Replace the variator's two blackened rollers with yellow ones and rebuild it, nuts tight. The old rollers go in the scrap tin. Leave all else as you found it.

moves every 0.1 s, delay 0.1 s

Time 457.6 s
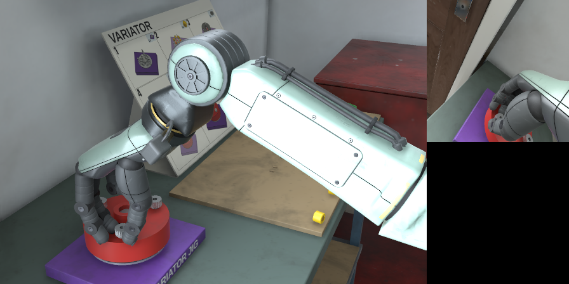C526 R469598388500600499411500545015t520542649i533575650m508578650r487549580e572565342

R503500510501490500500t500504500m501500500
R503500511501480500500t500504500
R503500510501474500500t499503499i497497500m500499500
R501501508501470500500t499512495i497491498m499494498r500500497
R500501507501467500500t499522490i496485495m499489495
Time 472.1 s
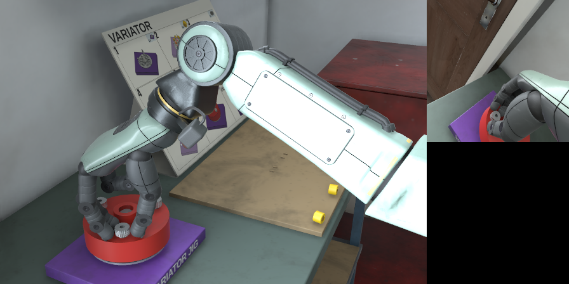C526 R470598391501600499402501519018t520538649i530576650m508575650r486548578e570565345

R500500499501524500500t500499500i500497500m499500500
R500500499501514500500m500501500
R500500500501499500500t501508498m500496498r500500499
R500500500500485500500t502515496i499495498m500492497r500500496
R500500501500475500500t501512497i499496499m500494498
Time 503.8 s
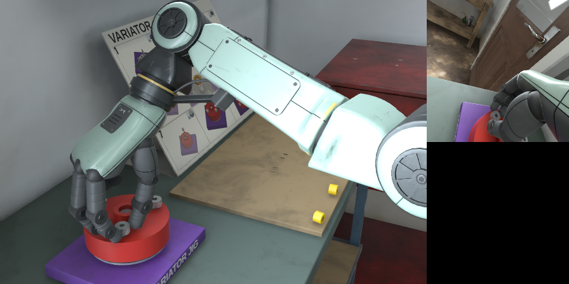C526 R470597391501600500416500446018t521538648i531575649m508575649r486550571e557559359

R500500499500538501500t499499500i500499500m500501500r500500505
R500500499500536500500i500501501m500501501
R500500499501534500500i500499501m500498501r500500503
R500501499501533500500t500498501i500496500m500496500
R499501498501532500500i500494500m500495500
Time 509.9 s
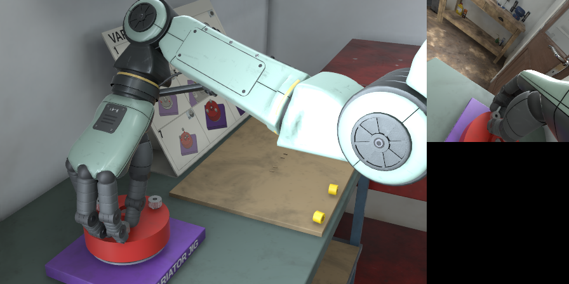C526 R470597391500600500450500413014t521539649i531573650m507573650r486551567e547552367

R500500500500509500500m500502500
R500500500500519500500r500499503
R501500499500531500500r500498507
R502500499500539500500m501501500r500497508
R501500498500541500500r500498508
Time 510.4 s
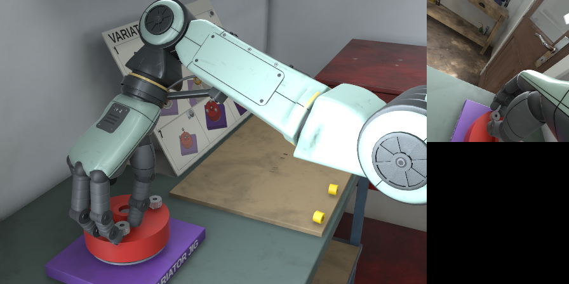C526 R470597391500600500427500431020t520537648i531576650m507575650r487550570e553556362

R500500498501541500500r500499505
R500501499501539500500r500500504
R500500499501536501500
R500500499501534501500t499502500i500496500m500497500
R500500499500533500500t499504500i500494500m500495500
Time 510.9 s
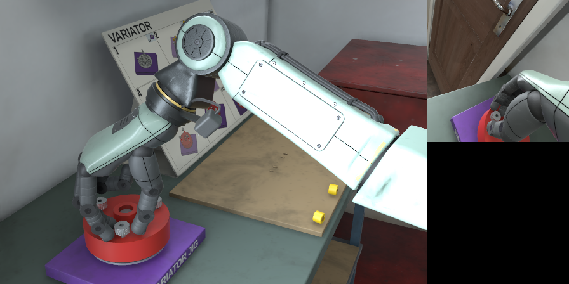C526 R470597391500600500400500500021t520537649i531576650m508576650r487548579e567564348

R500500499500532500500i500494500
R499500499501527500500t500504500i500494500m500495500
R500501499501520500500t501500500i500498500m500499500
R500501499501506500500t502508498i499496498m500496498r500500498
R501500500501491500500t502515495i498494497m499493496r500500496
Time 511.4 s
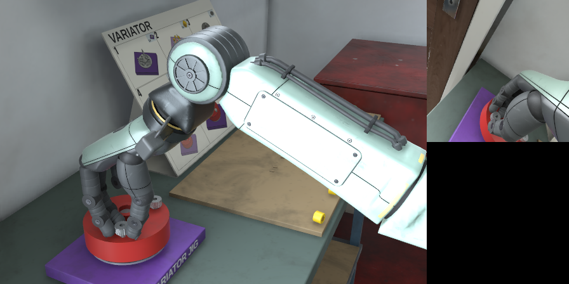C526 R470597391500600500414500551013t519539649i531570651m508572650r486548580e571565342

R501500500500480500500t502519494i498492497m499491496
R500500501500472500500t501517494r500500496
R500499501500468500500i499490497m500491497r500500497
R500499501500467500500r500500497
R500499501500466500500m500491496r500501497
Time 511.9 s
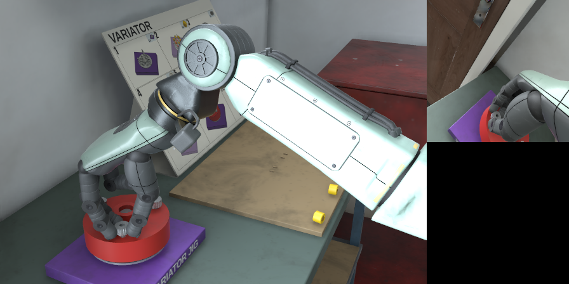C526 R470597391500600500401500515010t520542648i531570650m508571650r487548574e570565345

R500499501499464500500i498492497r500501497
R499499501499461499500
R499498502500459499500t500517494r500501497
R499498502500458500500
R499498501499460500500
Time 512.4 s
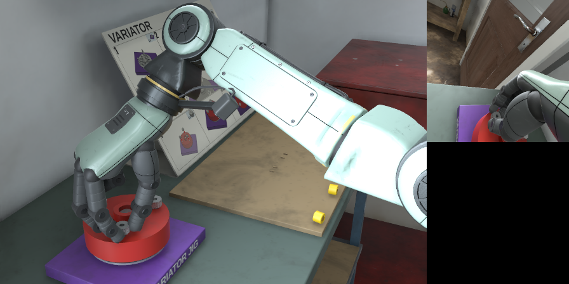C526 R470597391500600501415500447009t521542648i531569650m508571649r486549570e558559358

R499498501499470500500r500501498
R499497501500481500500
R499496500500491499500
R499495500
R499495500500500500500
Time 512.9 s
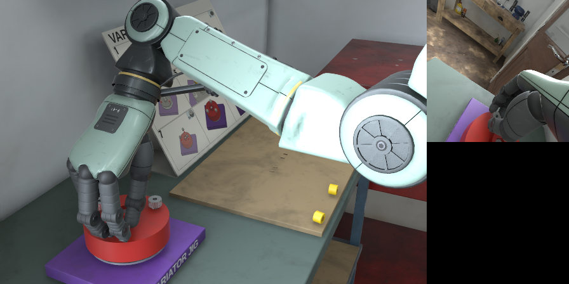C526 R470597391500600500450500413009t521542648i531569650m508571650r486551567e547552367

hold
hold
R499498500t499512496i499494498m500494497r500501500
R499500500t500503499i500498499m500498499r500501500
R500500500t500499500i500501500m500501500r500499500
Rr500499500
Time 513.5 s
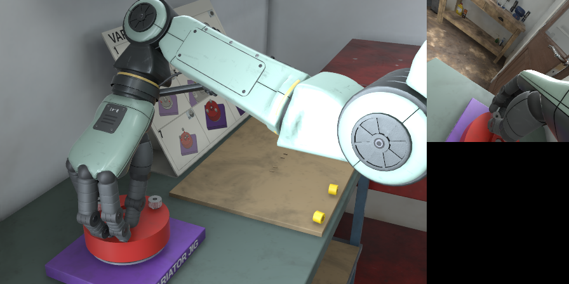C526 R470597391500600500450500413010t521541648i532570650m508571650r486552567e547552367

Ri499501500m500501500
Rt500499500i500501500m500501500
Rt500497500i500503500m500503500
R500500500500502500500i500503500m500504500
R500500500500509500500m500502500
R500501500500519500500t499500500i500503500m500501500r500499505
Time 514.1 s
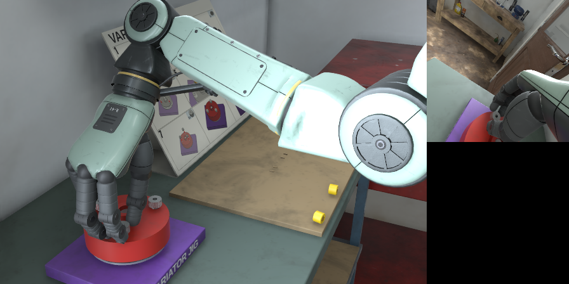C526 R470597391500600500447500415019t521537648i531574650m508576650r486551567e547552367

R501500500500531500500t499500500r500499506
R502500499500539500500r500499506
R501500498500541500500r500499507
R500500498500541501500i499500500r500499506
R500500498501539501500t499499500r500499505
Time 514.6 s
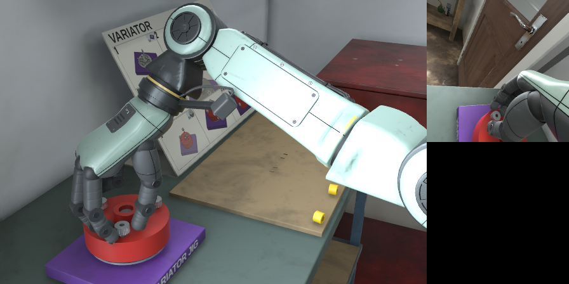C526 R470597391501600499406500465020t520537648i531576650m508576650r487549576e560560357

R500500498501536500500
R500500499501535500500t499502500i500497500m500497500
R500501499501533500500t500504500i500495500m500495500
R500501499501531500500i500495500m500495500
R499500499501527500500t500504500i500495500m500499500
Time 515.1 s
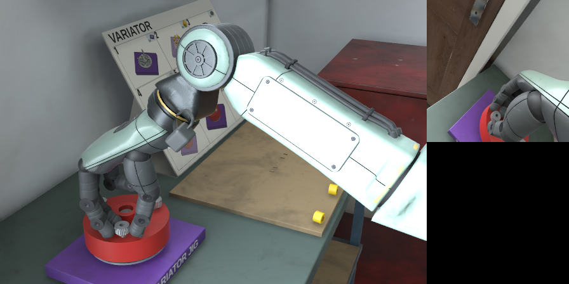C526 R470597391500600500405500531015t519539648i531573650m508573650r487548579e570565344

R500500499501520500500t500503501i500499500m500501500
R500500499500506500500t501503499i500498499m500497499
R500500500500491500500t502510497i499495498m500492497r500501497
R500500501500480500500t502514495i499492497m499489496r500500496
R500500501500472500500t501515495
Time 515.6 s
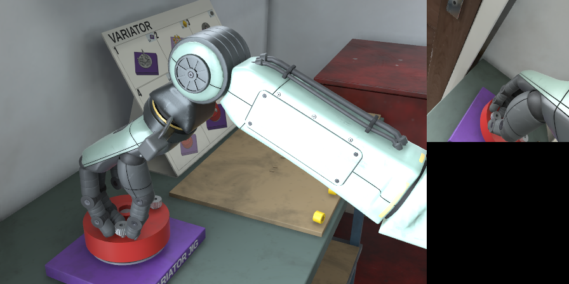C526 R470597390500600500410500543011t520541648i531571650m508572650r487549578e571565342

R500499500500469500500t500517494i498492497r500500497
R500499500500467500500r500500497
R500500501500466500500r500500497
R500499501499464500500r500501497
R500499501499462500500r500501497
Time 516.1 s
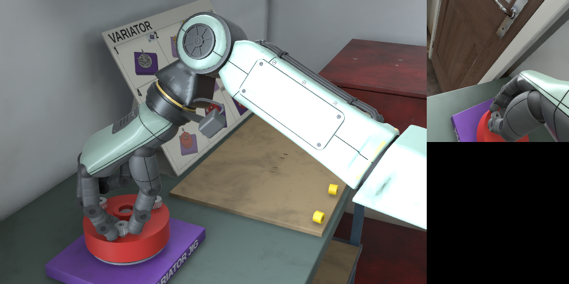C526 R470597391500600501402500482009t521542648i530570649m507571650r487548573e566563350

R500499501499460500500
R499499501499458499500r500501497
R499499501500460499500
R499499501500470499500
R499499500499482499500t499515494r500502499
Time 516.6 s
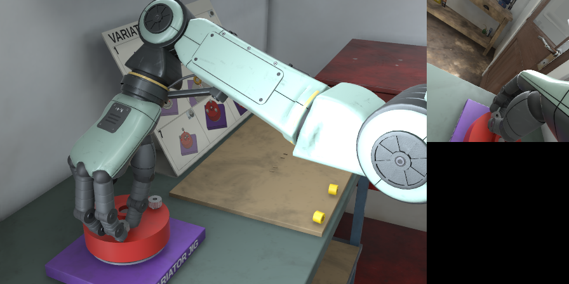C526 R470597391499600501440500420009t521542648i530571650m507571650r486550569e551555364

R500497500499492499500
R500497500
hold
hold
R500495500
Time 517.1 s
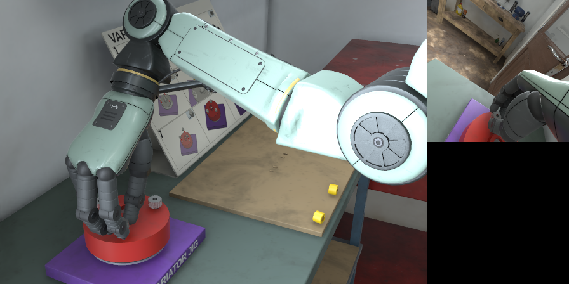C526 R470596391500600500450500413010t520542647i530570649m507571650r486552568e547551367

R500489500
R500485500
R499484501500501500500t498515495
R493488506500507500500
R487493511500514500500
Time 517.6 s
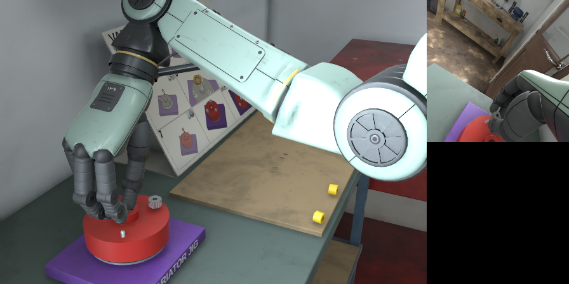C526 R469590392500600500448500415010t520542647i530570649m507571650r486552568e546551368

R484496514500517500500
R482498515500518500500
R481500516500518500500
R481500516501517501500
R481499516501517501500
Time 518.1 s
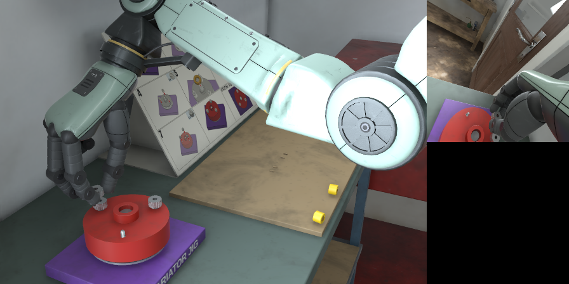C526 R460588400501600499423500436010t518542647i530570649m507571650r486552568e544549370

R481500516500518501500
R481500516501518501500
R481500515501517500500t501515495i499493498m500491495
R481501515501517500500
R481501515501518501500
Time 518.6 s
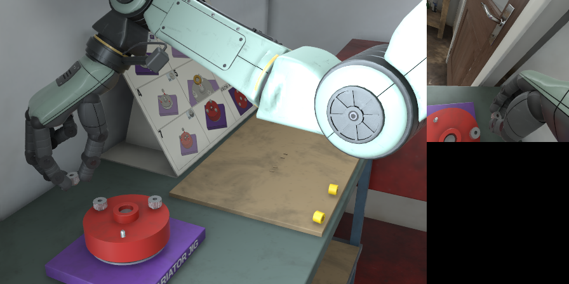C526 R449588409501600499406501465010t519542647i530570649m507571650r486552568e542547372

R483504514501518501500
R486506512501517501500
R488508510501517501500
R489510509501518501500
R490513507501518500500
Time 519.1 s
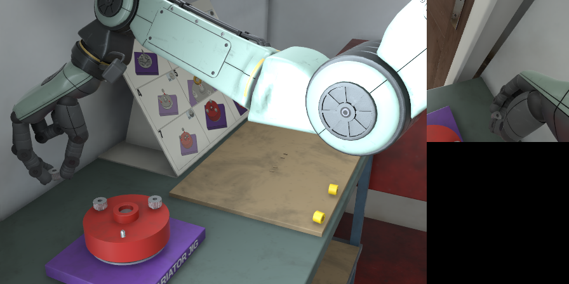C526 R441591416500600500400500498010t519542647i530570649m507571649r486552568e539545371

R492516506501517500500
R494518504501517501500
R496520503501517501500
R499523501501518500500
R499524500501518500500
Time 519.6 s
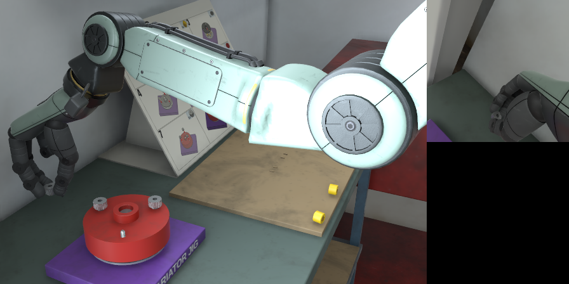C526 R437601419500600500405500531010t519542647i530570649m507571649r486552568e539547367

R500526499501517500500
R500526499500516500500
R500521499500510500500
R501515500
R501511500
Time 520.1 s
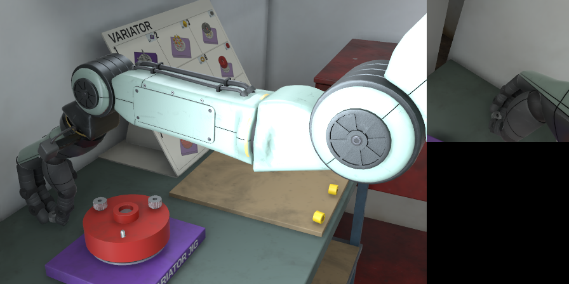C526 R437613419500600499416500554010t519542647i530570649m507571649r486552568e539549363

R501508499501500500500t500511497i499495498m500493497
Rt500504499i500498499m500498499
R500501499t500499500i500501500m500501500
hold
Ri500501500m500501500
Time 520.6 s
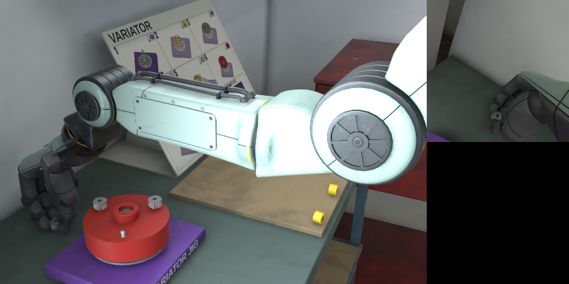C526 R437616419500600500416500554012t519540648i531571649m507573650r486552568e539549363

R500500500t500499500i500501500
Rt500497500i500503500m500503500
Rt500493500i500508500m500506500r500498503
Ri500508500m500506500r500497507
Rt501496501i500505500r500497508
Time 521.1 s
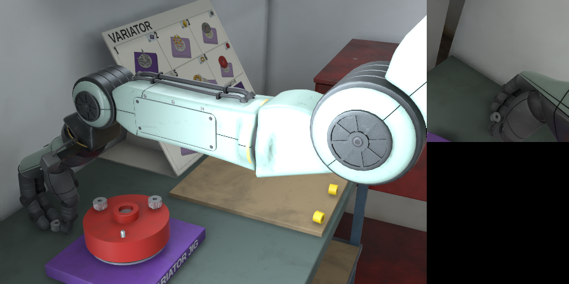C526 R437616419500600500416500554022t519535648i531576649m507577650r487551569e539549363

Rm501501500r500498507
Rr500499505
hold
Rr500500502
hold
R500498500
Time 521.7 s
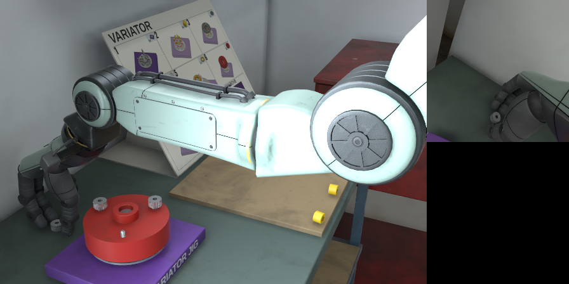C526 R437616419500600500416500554028t519533649i531579650m508580650r487548579e539549363

R500489500
R500480500500501500500
R500474500500507500500
R500472500500514500500
R501472500500517500500
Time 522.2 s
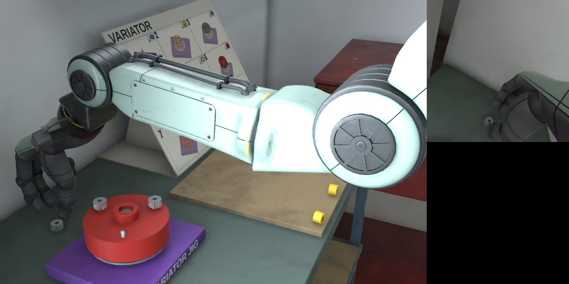C526 R437607419500600500420500560028t519533649i531579650m508580650r487548579e539549362

R502474500500518499500
R505477499500517499500
R508479498500517500500
R511482497500517500500
R513485496500517499500
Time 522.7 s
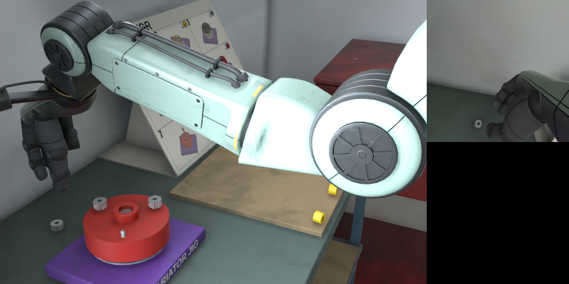C526 R440593418499600500444499583028t519533649i531579650m508580650r487548579e538549359

R516490495500517499500
R519493495500517499500
R523495494500518499500
R525497494500518499500
R527500493499517499500
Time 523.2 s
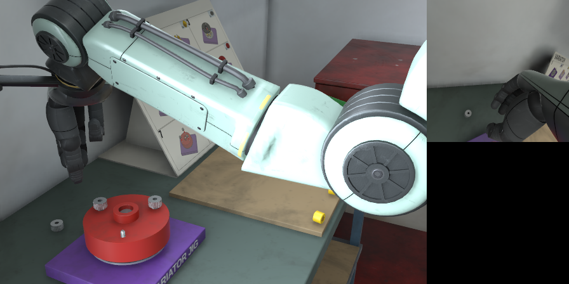C526 R451588415499600500475499597028t519533649i531579650m508580650r487548579e539552354

R527500492499517499500
R528501492500517499500
R528501493500517499500
R528501493500517498500
R527502493500517498500
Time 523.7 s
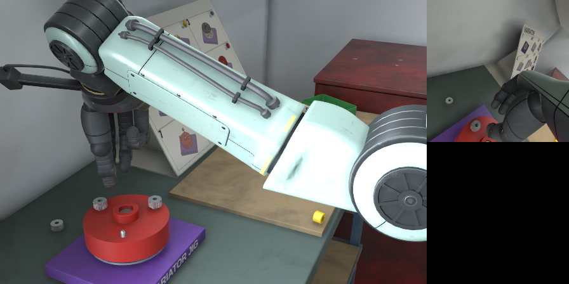C526 R466588411499600500507500600028t519533649i531579650m508580650r487548579e545555350

R525504493500517499500
R523505494499517499500
R518508496499516499500
R512510498500513499500
R506507499500508499500
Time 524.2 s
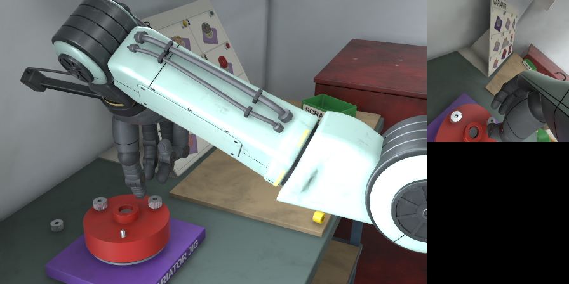C526 R478591408499600500537500593028t519533649i531579650m508580650r487548579e548557348

R502502499
hold
hold
R500503500
R500507501
R500510500
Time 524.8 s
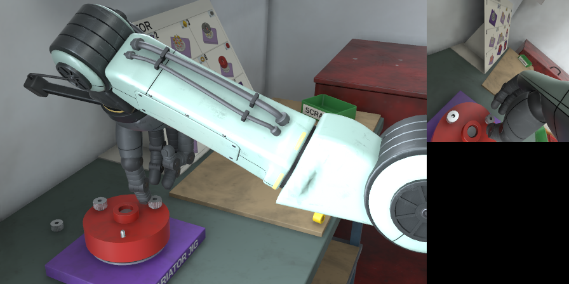C526 R479593408500600500541500591028t519533649i531579650m508580650r487548579e547557348

R500511500
R500510500
R500508500
R500505500
hold
